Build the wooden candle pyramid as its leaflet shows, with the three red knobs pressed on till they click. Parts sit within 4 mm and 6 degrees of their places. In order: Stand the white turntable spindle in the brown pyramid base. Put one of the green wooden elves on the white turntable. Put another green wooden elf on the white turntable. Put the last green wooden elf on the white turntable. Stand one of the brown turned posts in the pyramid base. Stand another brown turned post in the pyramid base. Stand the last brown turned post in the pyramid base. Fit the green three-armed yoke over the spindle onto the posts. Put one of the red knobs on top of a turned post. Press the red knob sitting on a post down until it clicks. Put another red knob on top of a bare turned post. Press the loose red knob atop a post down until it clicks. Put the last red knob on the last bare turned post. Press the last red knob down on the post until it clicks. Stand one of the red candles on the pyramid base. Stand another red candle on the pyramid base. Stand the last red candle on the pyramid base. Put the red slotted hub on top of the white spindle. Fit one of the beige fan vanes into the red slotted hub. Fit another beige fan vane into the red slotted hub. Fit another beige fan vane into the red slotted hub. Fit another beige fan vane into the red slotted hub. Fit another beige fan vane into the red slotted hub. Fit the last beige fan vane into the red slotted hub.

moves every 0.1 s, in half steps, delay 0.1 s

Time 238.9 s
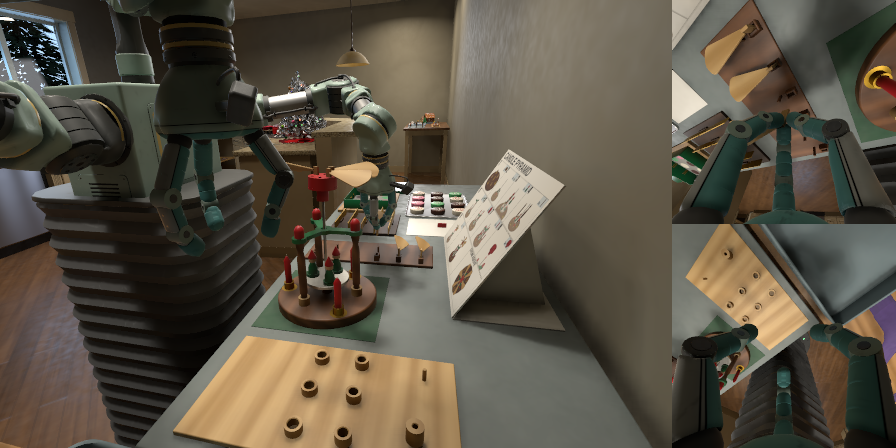C518 R470527335501600498400501494068t500458647i536521646m463521647e406482309 L523564457505598519473519406003t500512646i508496647m493496647e504488514

L467378477496474498500
L459394468492448498500
L452410462490424498500
L448422456488410498500
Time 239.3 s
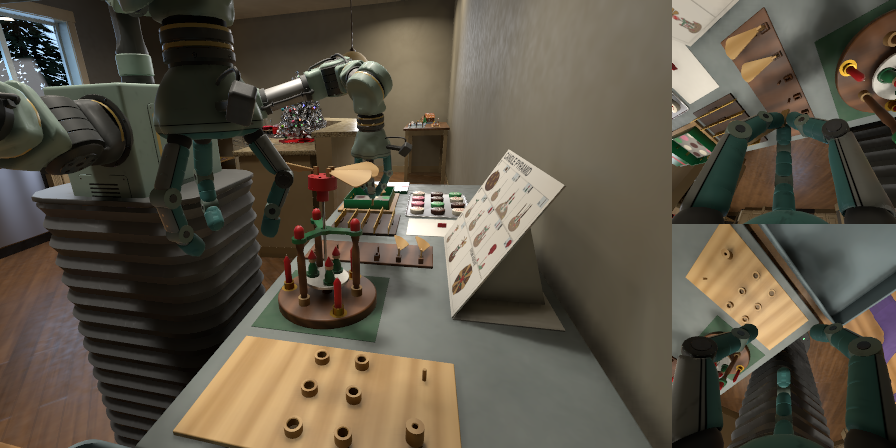C518 R470527335501600498400501494068t500458647i536521646m463521647e406482309 L519545453503599517487517402003t500512646i508496647m493496647e502479512

L444428454490404498500
L440434452490402500500
L440434450492402502500
L440436448492402502500
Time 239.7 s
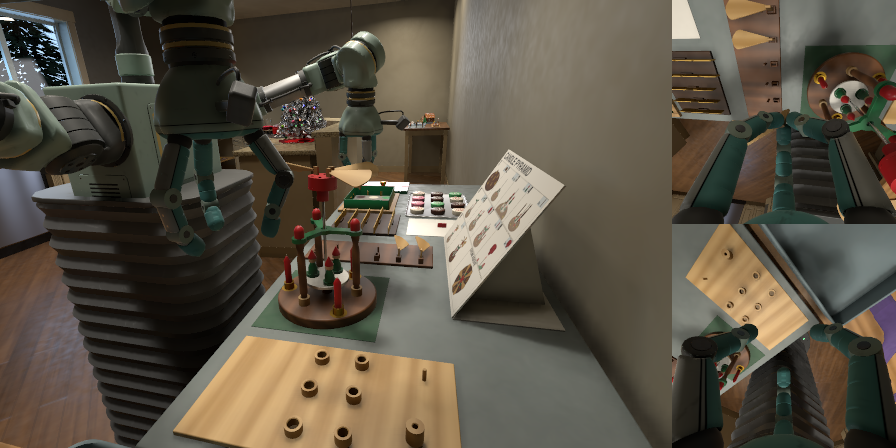C518 R470527335501600498400501494068t500458647i536521646m463521647e406482309 L510534446497599511537511408003t500512646i508496647m493496647e502476509

L440436448494402504500
L440436446496402506500e502500458
L442436446498400508500e502502454
L444436444500400510500
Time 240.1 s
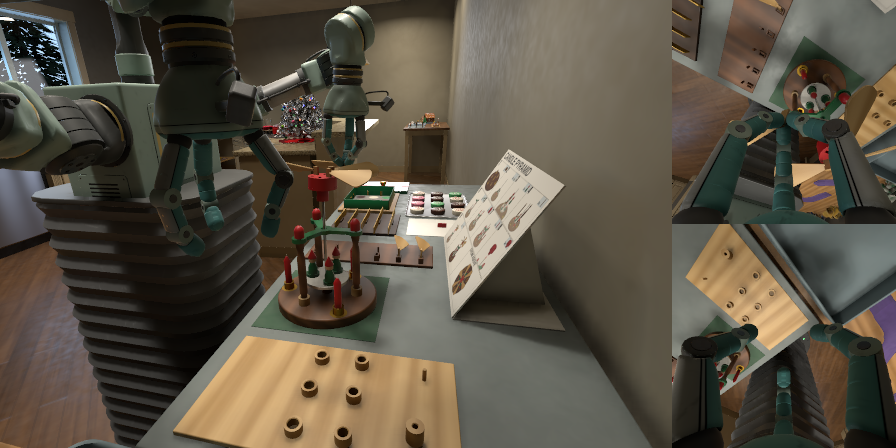C518 R470527335501600498400501494068t500458647i536521646m463521647e406482309 L501524437491599504578510438003t500512646i508496647m493496647e502475503

L450436442500400512500
L454436438502402512500
L463440431505402514500
L473450427507408514500
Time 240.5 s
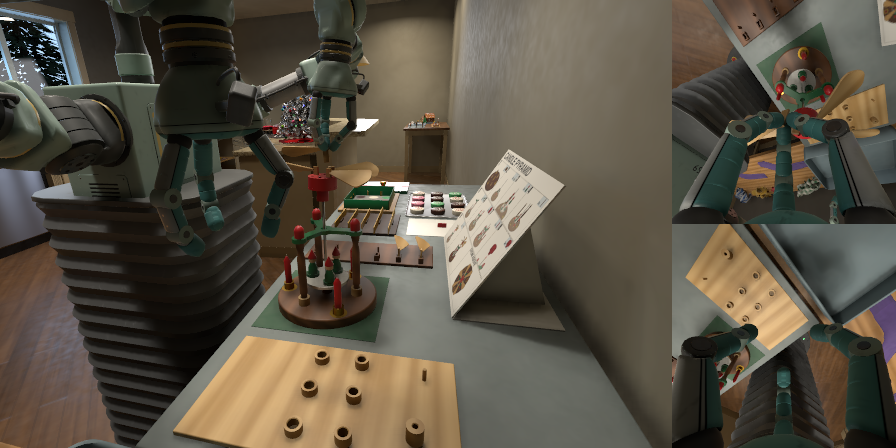C518 R470527335501600498400501494068t500458647i536521646m463521647e406482309 L493515427484599498598515487003t500512646i508496647m493496647e501474495

L484480437504428512500
L490512450502454508500
L497534472
L497540486
